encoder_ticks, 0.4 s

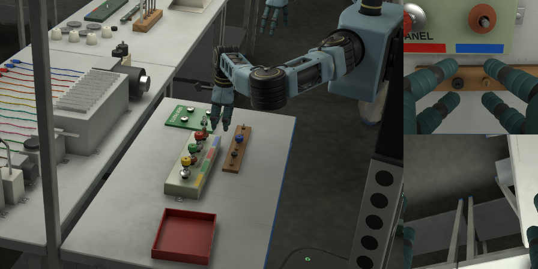R joints 112 55 -94 111 -73 98 147, 426 -204 284, 0 0 -100, 0 100 0, 112, tips 19 -66 131, 19 66 131, -19 66 131, -19 -66 131. L joints 73 76 -82 125 -98 85 -25, 380 285 112, 0 0 -100, 27 -96 0, 22, tips 19 19 131, 19 -19 131, -19 -18 131, -19 19 131. Torso joints 750. Base. Camera -331 1830 981, 40 -79 -47, -88 -48 6
3320,2669,979,3314,1215,3166,3726,112,19,-66,131,19,66,131,-19,66,131,-19,-66,131,2877,2917,1111,3476,928,3014,1761,22,19,19,131,19,-19,131,-19,-18,131,-19,19,131,750,0,0,2048

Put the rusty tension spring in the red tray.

3321,2670,979,3316,1216,3166,3727,112,19,-66,131,19,66,131,-19,66,131,-19,-66,131,2873,2842,1114,3372,918,3014,1730,22,19,19,131,19,-19,131,-19,-19,131,-19,19,131,750,0,0,2048
